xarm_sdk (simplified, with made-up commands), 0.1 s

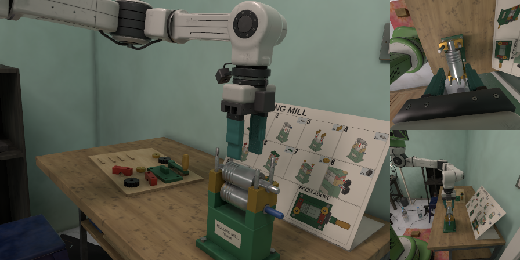R 160 -513 223, 0 -1 -100, 33 -94 1, 49. Base. Camera -355 -210 393, 91 -35 -23, -35 -93 4
arm.set_servo_cartesian([160.1, -513.5, 222.5, 179.6, 0.3, 19.5])
arm.set_gripper_position(443)
base.move(0.0, 0.0, 0.0)

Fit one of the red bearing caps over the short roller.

arm.set_servo_cartesian([178.1, -509.5, 253.2, 178.9, 0.4, 19.0])
base.move(-0.1, -0.1, 0.0)
